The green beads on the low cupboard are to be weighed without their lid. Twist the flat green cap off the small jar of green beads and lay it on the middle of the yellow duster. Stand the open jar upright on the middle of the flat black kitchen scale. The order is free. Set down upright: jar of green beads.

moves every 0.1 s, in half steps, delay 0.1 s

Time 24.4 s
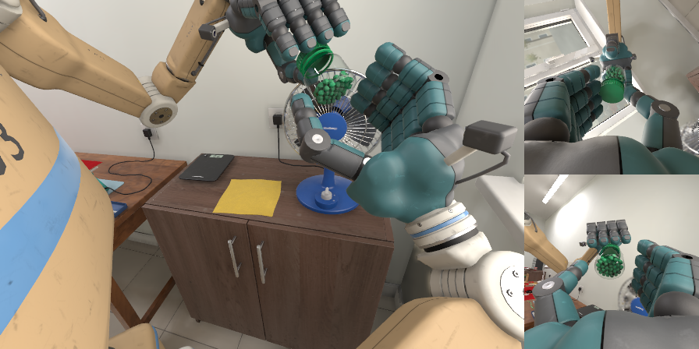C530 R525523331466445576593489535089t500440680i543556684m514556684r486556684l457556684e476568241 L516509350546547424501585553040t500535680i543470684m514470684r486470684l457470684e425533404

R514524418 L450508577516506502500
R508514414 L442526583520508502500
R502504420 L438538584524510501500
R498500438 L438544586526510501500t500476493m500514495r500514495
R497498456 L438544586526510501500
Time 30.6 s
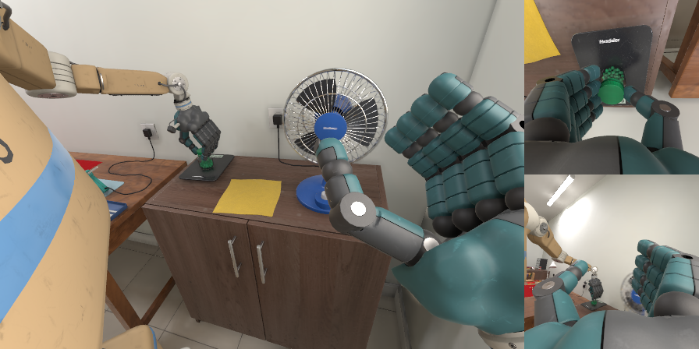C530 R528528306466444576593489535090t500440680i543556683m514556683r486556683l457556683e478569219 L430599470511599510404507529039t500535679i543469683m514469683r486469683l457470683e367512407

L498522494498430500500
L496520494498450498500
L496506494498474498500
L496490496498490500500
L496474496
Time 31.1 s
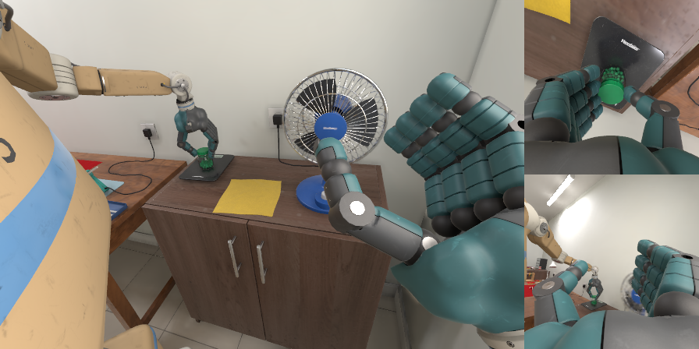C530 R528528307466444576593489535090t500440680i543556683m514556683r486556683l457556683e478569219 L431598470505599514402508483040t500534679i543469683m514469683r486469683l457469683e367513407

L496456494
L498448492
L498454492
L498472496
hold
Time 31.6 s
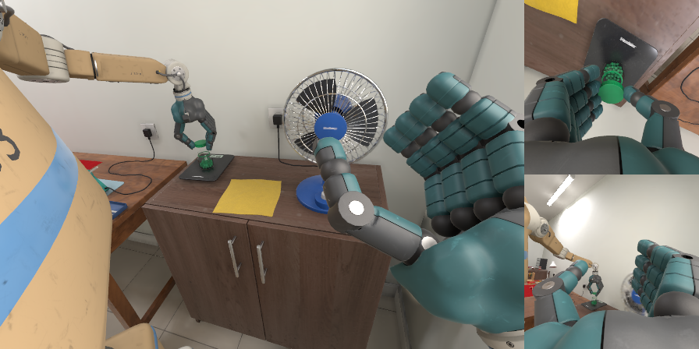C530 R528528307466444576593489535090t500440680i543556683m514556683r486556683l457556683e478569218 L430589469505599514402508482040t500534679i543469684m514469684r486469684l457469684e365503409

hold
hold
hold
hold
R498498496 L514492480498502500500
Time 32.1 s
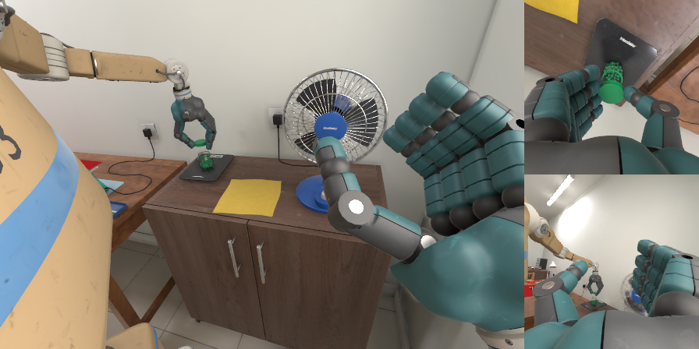C530 R528528307466444576593489535090t500440680i543556683m514556683r486556683l457556683e478569218 L430589469505599513402507482040t500534679i543469684m514469684r486469684l457469684e365502409

L531488461498504500500
L551484443498506502500
L566484428496510502500
L574488422494510502500
L576496418494510502500
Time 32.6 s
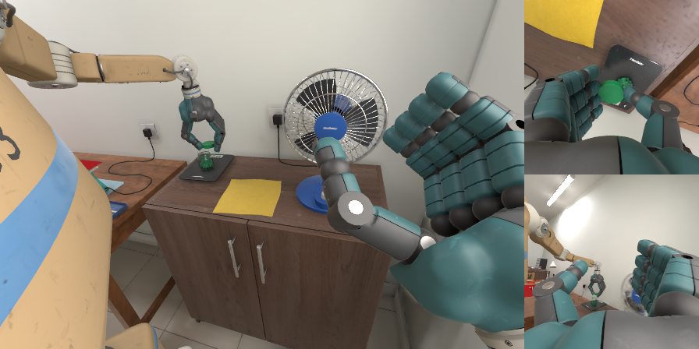C530 R528528307466444576593489535090t500440680i543556683m514556683r486556683l457556683e478569218 L443586456505599510401506488040t500534679i543469684m514469684r486469684l457469684e367507409

L576506418494512502500
L574516420494512502500
L574528422494510502500
L572538424494510502500
L570548426496512502500
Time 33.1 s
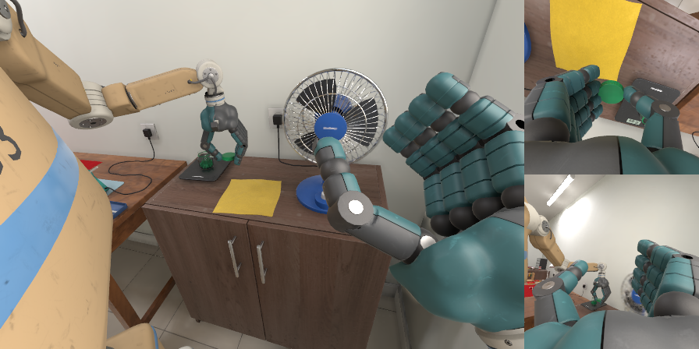C530 R528528307466444576593489535090t500440680i543556683m514556683r486556683l457556683e478569218 L464592435503600504400503497040t500534679i543469684m514469684r486469684l457469684e383531404

L564554430496510502500
L555562439496508502500
L543564453496508502500
L525558471
L510546486
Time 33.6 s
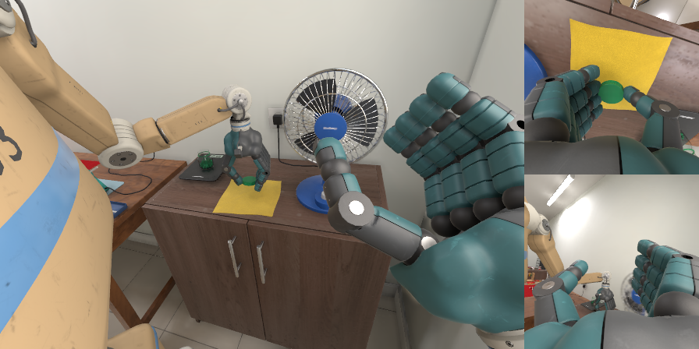C530 R528528307466444576593489535090t500440680i543556683m514556683r486556683l457556683e477569218 L480609419500600499400500507040t500534679i543469684m514469684r486469684l457469684e403552387

L500534494
L500522498
L498510498
L500500498
hold
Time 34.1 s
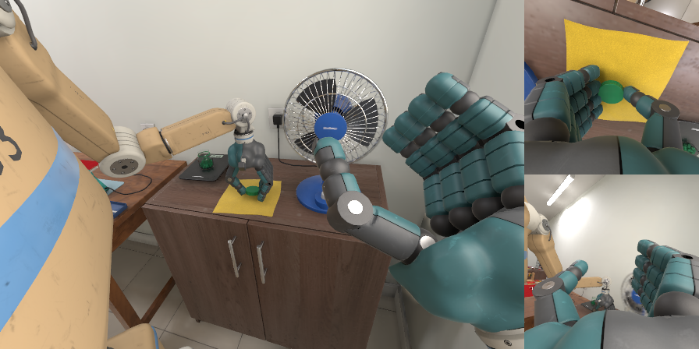C530 R528528307466444576593489535090t500440680i543556683m514556683r486556683l457556683e477569218 L480616418501600500400501507040t500534679i543469684m514469684r486469684l457469684e406556382

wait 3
L498498498
hold
hold
L498496498
hold
hold
L488492492
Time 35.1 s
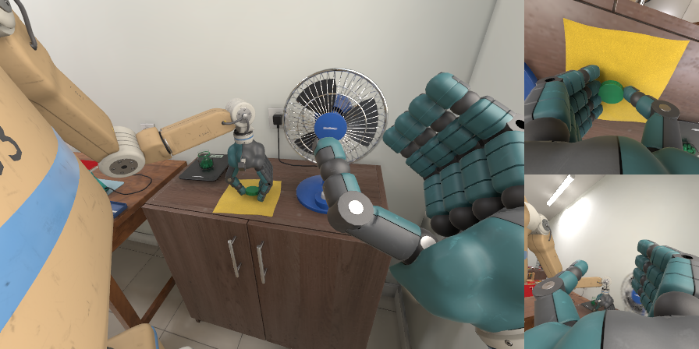C530 R528528307466444576593489535090t500440680i543556683m514556683r486556683l457556683e477569218 L480617418501600500400501506040t500534679i543469684m514469684r486469684l457469684e405556383

L476492487
L474496485
L478502489
hold
L496498496
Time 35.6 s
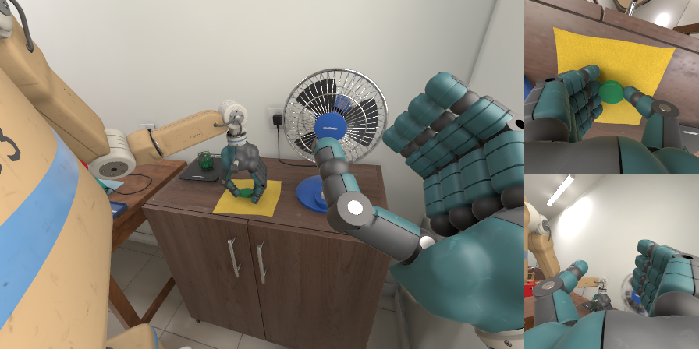C530 R528528307466444576593489535090t500440680i543556683m514556683r486556683l457556683e477569218 L475617416501600500400501506040t500534679i543469684m514469684r486469684l457469684e400556381

hold
hold
Lt500481495i500510498m500510498r500510498l500510498
L500492498t500494498i500503499m500503499r500503499l500503499
L500476498t500501500i500499500m500499500r500499500l500499500
L500458498t500501500i500499500m500499500r500499500l500499500
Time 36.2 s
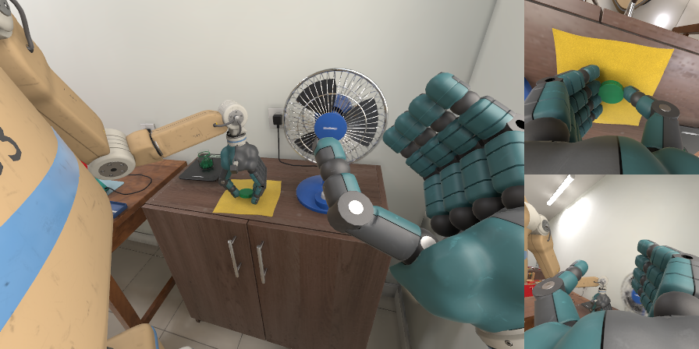C530 R528528307466444576593489535090t500440680i543556683m514556683r486556683l457556683e477569218 L475617416501600500400501506041t500535679i543469684m514469684r486469684l457469684e400556381

L498436498502500498500t500501500i500498500m500498500r500498500l500498500
L496418496506500496500t500502500i500498500m500498500r500498500l500498500
L496408494510500492500t500505500i500493500m500493500r500493500l500493500
L496408494514500488500t500514501i500488500m500488500r500486500l500488500
L496414494514500488500i500489500m500489500l500489500
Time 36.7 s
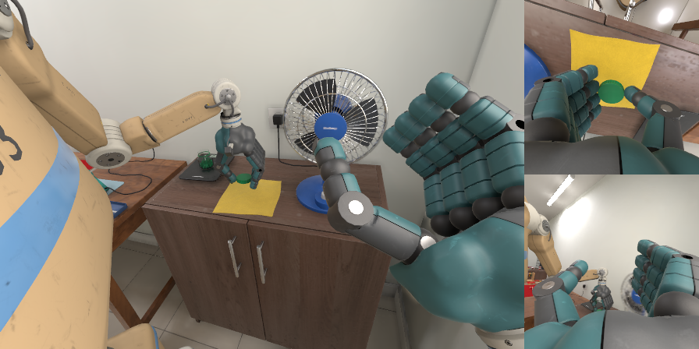C530 R528528307466444576593489535090t500440680i543556683m514556683r486556683l457556683e477569218 L475599416505600505400504506048t500538679i543465684m514465684r486465684l457465684e395551388

L498428496512500490500t500508501r500492500
L498448496508500494500r500497500
L500464496506500496500
L500480498t500501500
hold
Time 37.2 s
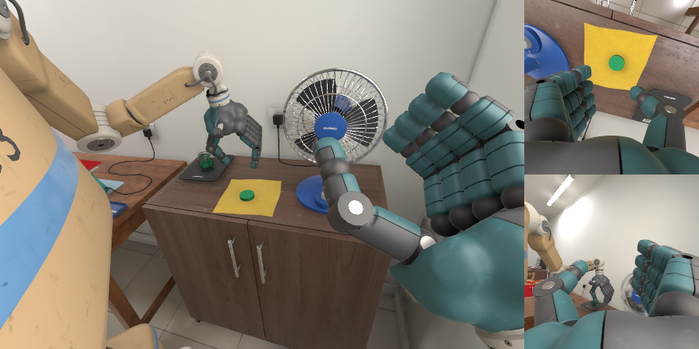C530 R528528307466444576593489535090t500440680i543556683m514556683r486556683l457556683e478569218 L475582415513598515401512507069t500549680i543454684m514454684r486454684l457454684e389544395

L498496498
hold
hold
hold
hold
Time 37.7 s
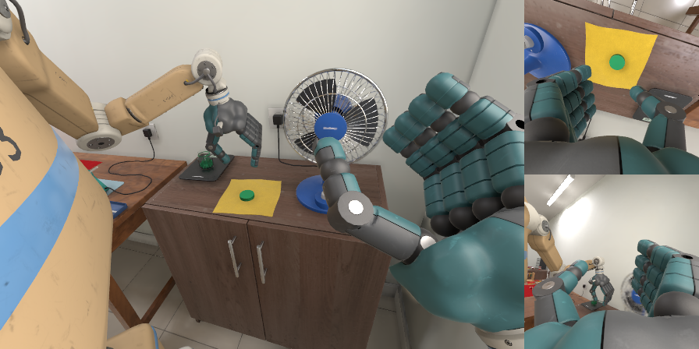C530 R528528307466444576593489535090t500440680i543556683m514556683r486556683l457556683e478569218 L475582415514598515401513507069t500549680i543454684m514454684r486454684l457454684e389543395

hold
hold
hold
hold
hold
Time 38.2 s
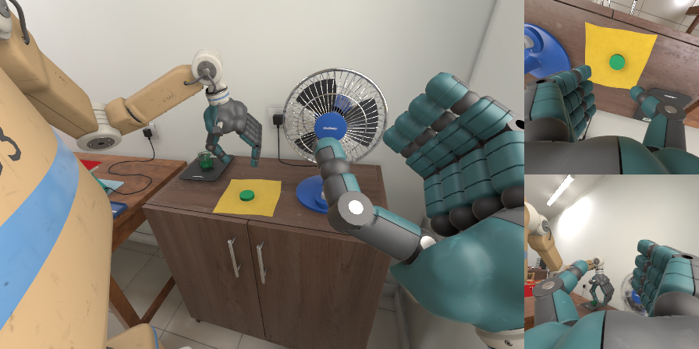C530 R528528307466444576593489535090t500440680i543556683m514556683r486556683l457556683e478569218 L475582415514598515401513507069t500549680i543454684m514454684r486454684l457454684e389543396

done
